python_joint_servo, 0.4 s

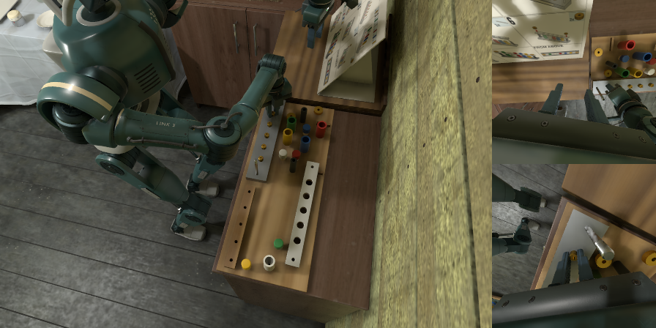R joints 76 -7 -95 74 -103 83 -45, 408 117 41, 0 0 -100, 80 60 0, 14. L joints 98 49 -88 89 -85 97 -156, 505 268 232, 0 -1 -100, -29 -96 1, 42. Torso joints 394. Base. Camera 543 -554 917, -18 46 -87, 97 24 -7
right.servo_j([1.323, -0.114, -1.666, 1.286, -1.791, 1.440, -0.793])
right.gripper.move(0.014)
left.servo_j([1.704, 0.849, -1.543, 1.555, -1.478, 1.696, -2.723])
left.gripper.move(0.042)
torso.move(0.394)
base.move(0.000, 0.000, 0.000)

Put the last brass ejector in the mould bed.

right.gripper.move(0.025)
